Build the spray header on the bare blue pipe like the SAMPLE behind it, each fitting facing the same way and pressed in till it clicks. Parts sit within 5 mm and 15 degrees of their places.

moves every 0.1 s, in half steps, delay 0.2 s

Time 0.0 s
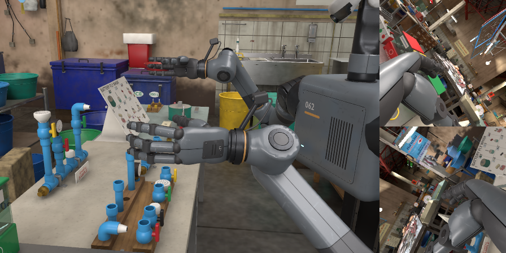C516 R474527525410492457456514589096t517487622i529606624m506607625r482607621e585586557 L486544398421494561561499579096t517513622i529394624m506393625r482393621e594604349

hold
B498500495
B494500481
B488500462
R506498505 L503498505 B482501445
B479501436
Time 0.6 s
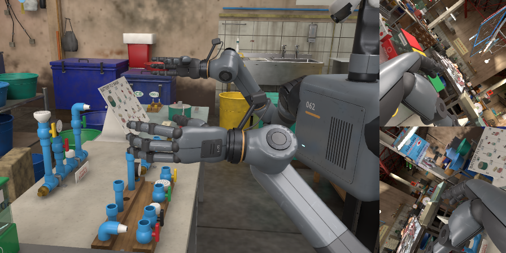C516 R480527532408493462461514591096t517487622i529606624m506607625r482607621e592586559 L485544404424494565565499576096t517513622i529394623m506393625r482393621e592604350

R506500505 B478501434
B479501439
B482501448
R498498496 B487501462
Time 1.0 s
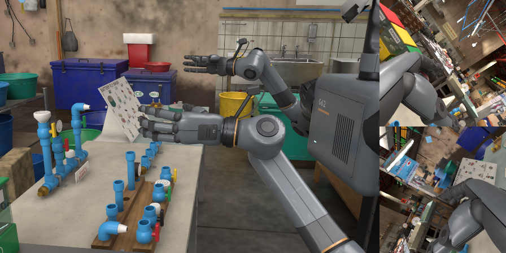C516 R509527559402492480479514597096t517487622i529606623m506607625r482607621e624586562 L489544432438494578578499562096t517513622i529394623m506393625r482393621e582604359

L498500499 B493500481
R494500498
R491500495 L494502495
hold
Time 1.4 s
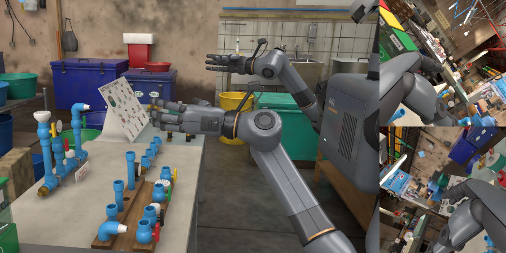C516 R521527567401492487486514598096t517487622i529606623m506607625r482607621e636586562 L492544443444494582583499556096t517513622i529394623m506393625r482393621e579604362

L501500498
L504498501
hold
hold
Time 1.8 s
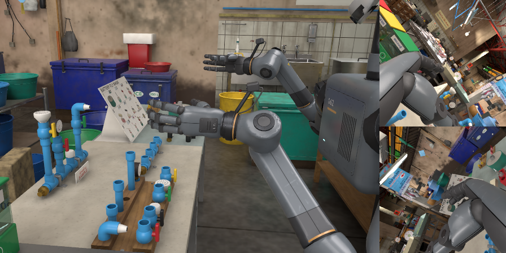C516 R520527566401492487486514598096t517487622i529606623m506607625r482607621e634586563 L492544441443494582582499557096t517513622i529394623m506393625r482393621e580604362

hold
hold
Rr501490501
Rr504458495
Rr505437468
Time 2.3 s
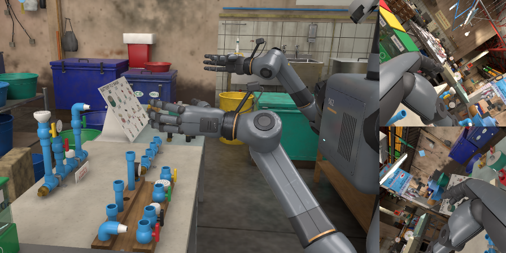C516 R520527566401492487486514598096t517487622i529606623m506607625r482605621e634586563 L492544442443494582582499557096t517513622i529394623m506393625r482393621e580604362

Rr504447448
Rr501475453
hold
hold
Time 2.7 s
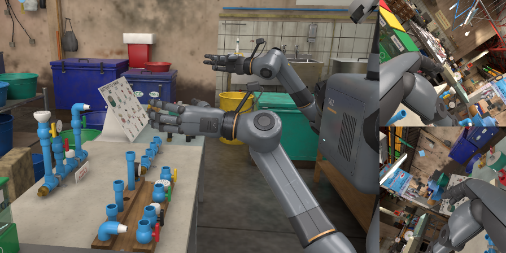C516 R520527567401492487486514598096t517487622i529606623m506607625r487540575e634586563 L492544442443494582582499557096t517513622i529394623m506393625r482393621e580604362

R495502496r500500497 L500500494500498500500
R483510480503500497500t500506502i499494501m500494500 L497498473500494500500
R469522462502498494500t500511502i499489501m500488500 L494496449500488500500
R454532443504498490500t500512502i499489501m500488500 L491494423500482500500e527496473
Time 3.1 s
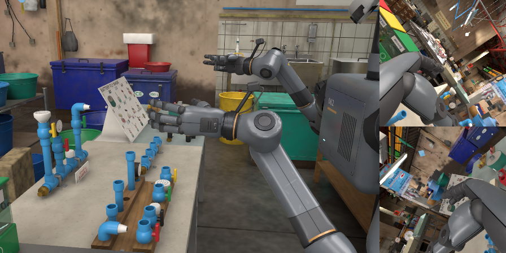C516 R518528565401493487486514598096t517488622i529604624m506606625r487540567e633586563 L491543439442494581581499558096t517513622i529394623m506393625r482393621e580604361

R443542429505498488500t500512500i499488500m500488500 L490492403500478500500e532494467
R440546423506496487500t500510500i499488500m500488500 L489490394500476500500e535494469
R441548422505496486500t500509499i499489500m500488500 L492490394500474500500e535496475
R444550421505496486500t500511500i499490500m500488500e424448532 L496490395500474500500e537496479
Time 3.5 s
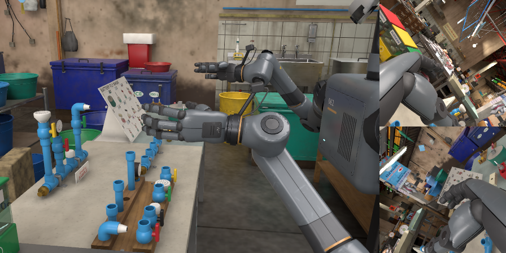C516 R507537550401502484485511598069t517503624i527588625m506590625r487540566e623581569 L489542419430494571572499570096t517513622i529394623m506393625r482393621e587603355

R447550418505496486500t500504500i500499500m500499500e422414538 L499490395502474501500e536498481
R449552418506496484500t500513499i500494499m500495499r500501498e414392534 L502490395502474501500e534498485
R452554421506498484500t500502500i500497500m500497500r500501500e405410515 L503492396500472500500e533498487
R455554423505498483500t500503500r500500501e401432498 L506492399500474500500e531496490
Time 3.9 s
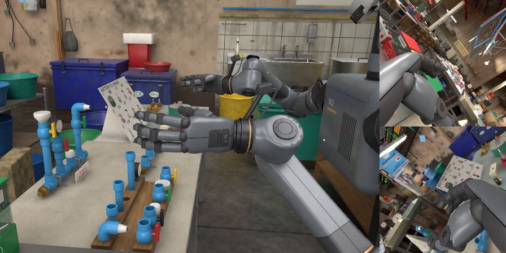C516 R495548533402512482483509598053t517513624i527581625m506582625r487540566e605565576 L488540396418493557557499582096t517513622i529394623m506393625r482393621e595602350

R457552425505496483500t500508499i500495500m500495499r500499500e400442487 L509492404500476500500e529498491
R460552425506496484500t499500500i500501500m500499500r500500501e401446477 L512492404500476500500e528498493
R462554422506496484500t500499500i500501500m500501500e400454465 L515490401502474501500e527498494
R463556414506494484500e399462454 L520490398502474501500e527498494
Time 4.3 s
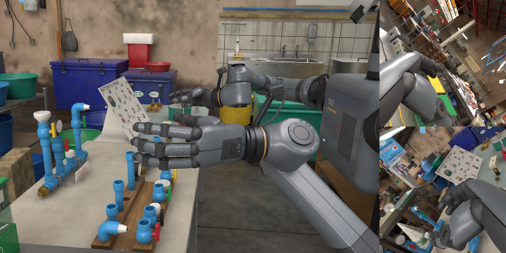C516 R486560516405524482483507598040t517520623i526576625m506576624r487540566e583552573 L490538374409494541541499591096t517513622i529394623m506393625r482393621e602601348

R463558412506494481500e402478445 L523492398500474500500e528498495
R466558411506494481500t500499500e411496438 L525492399500474500500e524498497
R469560411506494481500e418508433 L528490399500474500500e523498499
R470562413507496483500e426512427 L531490402500474500500e521498497
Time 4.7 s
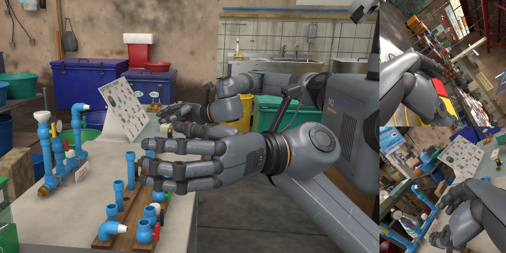C516 R478573498409536480480505598045t517516623i526578625m506578624r487541567e562547562 L495536351403494523523499597096t517513622i529394623m506393625r482393621e608601347

R472560411507496483500e430500422 L532490403502474501500e520498499
R472560411506494481500e435484416 L527494417502478501500e514500499
R470560413505494483500e442478409 L522496439500484500500
R472558414506496484500e447474406 L513496467500490500500
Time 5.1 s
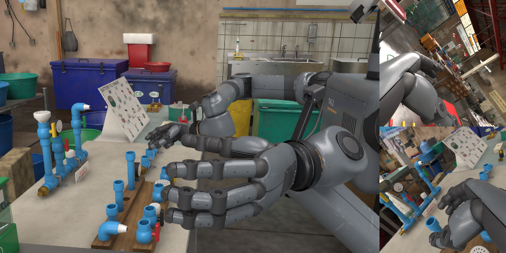C516 R472586478415549479477502597046t517516623i526578625m506578624r487541567e546547544 L501534330400493505505499600096t517513622i529394623m506393625r482393621e613600346

R472556417506496484500e456474402 L505498488
R476548431505496486500e469480414
R482536447503498487500e480486432 L499500502
R492520469502498491500e489492461
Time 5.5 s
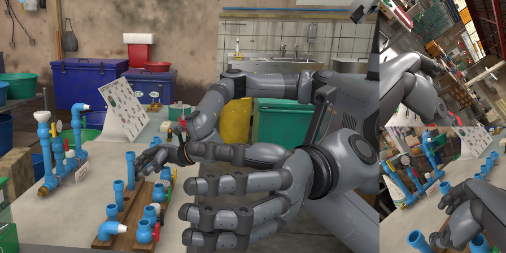C516 R466599461422559480475500597046t517516623i526578625m506578624r487541567e537543524 L503534325400494501501499600096t517513622i529394623m506393625r482393621e614600346

R498508490
hold
hold
R487514497t500501500i500499500m500499500e496496486
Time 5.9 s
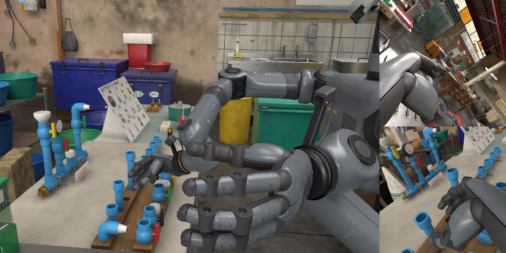C516 R465602457424562480474500597046t517516623i526578625m506578624r487541567e535542518 L503534326400493501501499600096t517513622i529394623m506393625r482393621e613600346

R474528490500498500500t500505500i500495500m500495500e497496470 L501500498
R468530491
R467528492500498500500t500505500i500495500m500495500
R470526495t500504500i500495500m500496500
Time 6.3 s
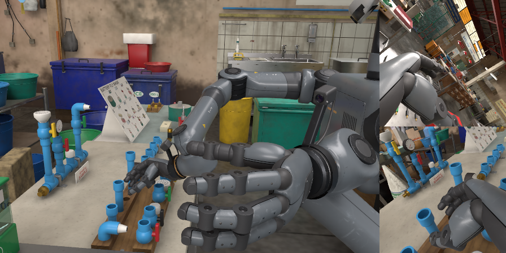C516 R460607456424562479474500596039t517519624i526574625m506574624r487541567e535542514 L503534325400493501501499600096t517513622i529394623m506393625r482393621e613600346

R476520494t500504500i500495500m500496500e499508477
R487512497t500504500i500495500m500496500e499498486
Rt500504500i500495500m500496500 Le497504500
Rt500504500i500495500m500496500
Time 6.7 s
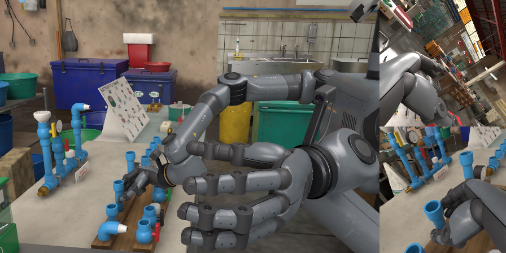C516 R455611455424562479473500596029t517524624i525568625m506570624r487541567e534544510 L503534326400493501501499600096t517513622i529394623m506393625r482393621e614599347

Rt500504500i499495500m500496500
Rt500504500i499495500m500496500
Rt500504500i499494500m500496500
Rt500499500i500499500m500495500
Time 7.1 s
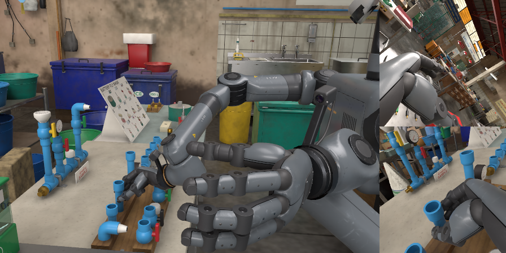C516 R455611455424562479473500596020t517528624i525563625m506565624r487541567e534545510 L503534326400493501501499600096t517513622i529394623m506393625r482393621e613600346

Rm500495500
R500496500m500495500
R500478500t501513497i499492498m500497498r500500499
R501454498t502523493i499488496m500494496r500500497
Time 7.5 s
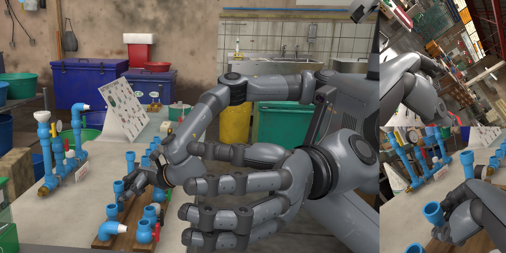C516 R455611455424562479473500596019t517526624i525562625m506560625r487541567e534544510 L503534326400493501501499600096t517513622i529394623m506393625r482393621e613600346

R503438503t502521494
R508438512t503521494i499488496m500493497r500500497
R524446540i499487496r500500497
R543456567r500500497
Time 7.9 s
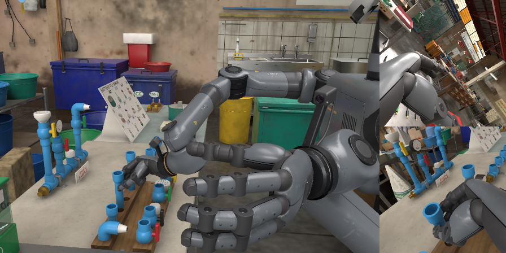C516 R456599455424562479473500596015t516529623i525561625m506560624r487541564e535538513 L503534325400493501501499600096t517513622i529394623m506393625r482393621e613600346

R554464587t503521493i499486495m500492496r500500497 L500498503
R556472594t504524491i499484494m500490495r500500497
R551476596t504526490i499483494m500489495
R549478596t505528489i499483493r500501497
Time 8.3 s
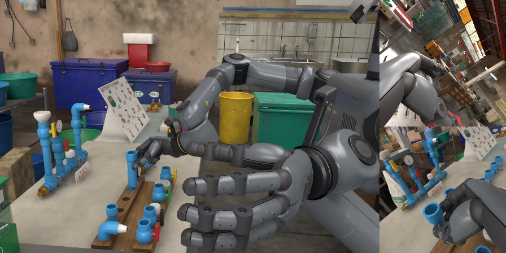C516 R466591472424562478473500596015t516530623i525561625m506560624r487541560e540529532 L503534326400493501501499600096t517513622i529394623m506393625r482393621e613600346

R544482598m500488494 L501500498
R541484602
R536488604r500501499
R532490606e582480567
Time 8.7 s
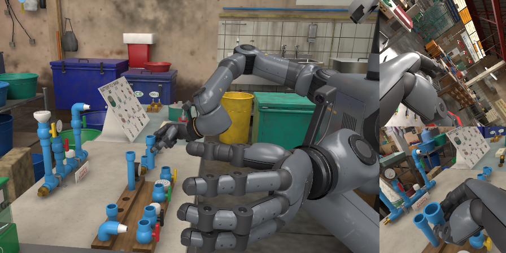C516 R476587494424562478473500596014t516530623i525561625m506561624r487542557e554523551 L503534325400493501501499600096t517513622i529394623m506393625r482393621e613600346

R527492606
R521494606
R518498609
R515500610500502500500
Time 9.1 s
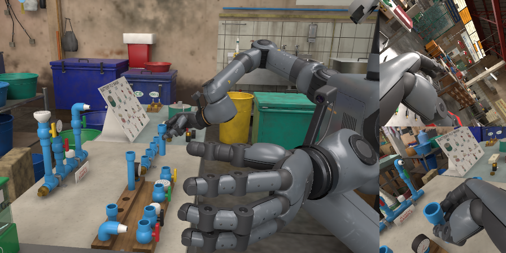C516 R482585517424562479473500596014t516530623i525561625m506561624r486542557e573520566 L503534325400493501501499600096t517513622i529394623m506393625r482393621e613600346

R510504610
R504506610
R500508609
R497510609
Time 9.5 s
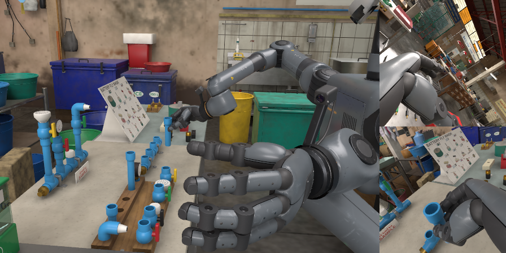C516 R484586541424561479474501596014t516530623i525561625m506561624r486542557e592521573 L503534326400493501501499600096t517513622i529394623m506393625r482393621e613600346

R494512609
R494514609
R493514608
R493514608501502498500
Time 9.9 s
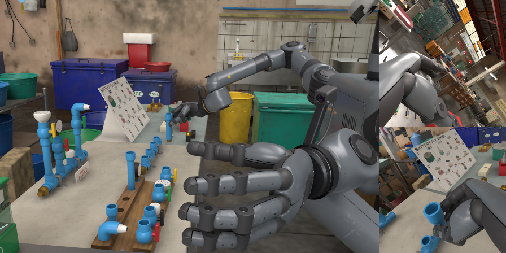C516 R482588564424561479474501596014t516530623i525561625m506561624r486542557e601522574 L503534326400493501501499600096t517513622i529394623m506393625r482393621e613600346

R494514607
R495512602
R495510584
R497506558 L500500500
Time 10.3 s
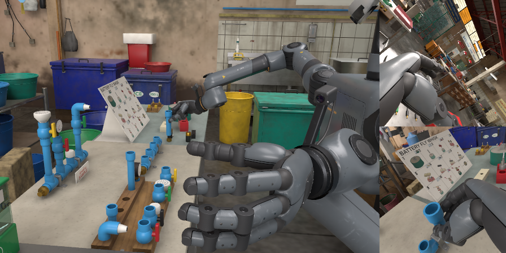C516 R481591587424562479474500597014t516530623i525561625m506561624r486542557e602523575 L503534326400493501501499600096t517513622i529394623m506393625r482393621e613600346

R498502530
hold
Rt506527490i498482493
hold
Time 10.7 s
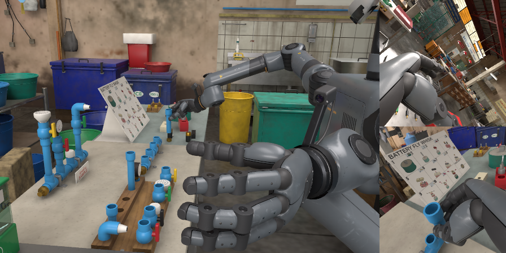C516 R480592596424562480474500597014t516530623i525561625m506561624r486542557e601523575 L503534326400493501501499600096t517513622i529394623m506393625r482393621e613600346

R498500499
R480500496500500494500
R460500491501500487500
R442500487502500480500
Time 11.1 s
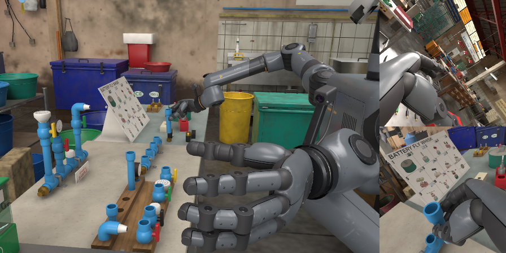C516 R479592595425563480474501597014t517530623i525561625m506560624r486542557e600524575 L503534326400493501501499600096t517513622i529394623m506393625r482393621e613600346

R435502486501500477500
R445508486502500483500
R464514490501500490500
R483516495500500494500
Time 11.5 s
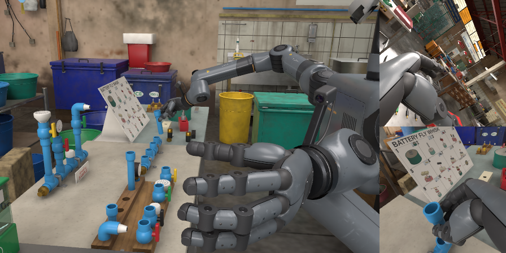C516 R466594592435573480474503597014t517530623i525561625m506560624r486542557e586526573 L503534325400494501501499600096t517513622i529394623m506393625r482393621e613600346

R494516500 L502498501
R494512500
R493506499500500503500
R502504501498500511500
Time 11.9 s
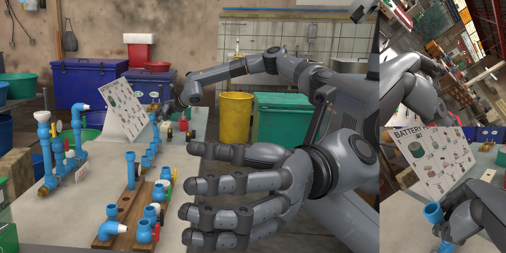C516 R464597592437575480475504597014t517530623i525561625m506560624r486542557e582527572 L503534326400493501501499600096t517513622i529394623m506393625r482393621e613600346

R513506503494500522500 L500500500
R520510504492500527500 L501500498
R519512503492500525500
R511508499494500516500
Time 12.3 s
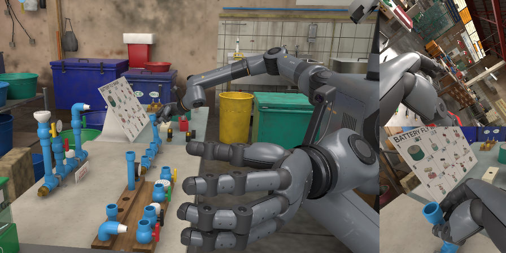C516 R466598592427565478474504597014t517530623i525561625m506560624r486542557e586528573 L503534326400493501501499600096t517513622i529394623m506393625r482393621e613600346

hold
hold
hold
hold
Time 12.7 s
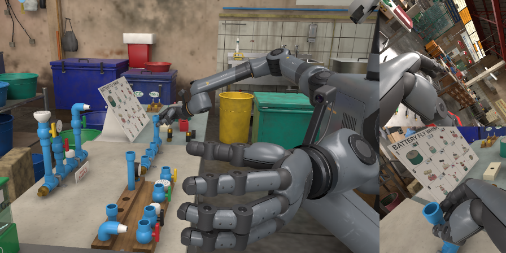C516 R467599592423559476474505596014t517530623i525561625m506560624r486542557e587529574 L503534326400493501501499600096t517513622i529394623m506393625r482393621e613600346

hold
R498510499t506539481i498475489m500482491
R500522500t508546474i498471486m500478488
R500528500t509548472i497469485m500477487 L500500500
R500528500
R498538499m500476487
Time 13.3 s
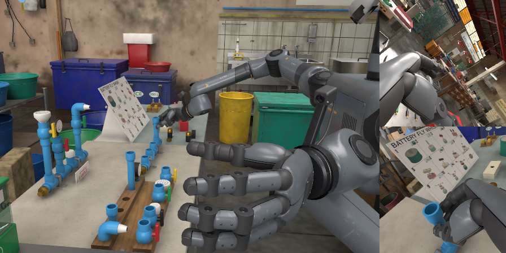C516 R467601592422559476474504596014t516531623i525561625m506561624r486542557e586530574 L503534325400493501501499600096t517513622i529394623m506393625r482393621e613600346

R498546499t508548472i498470486
R498548499
R496546499
hold
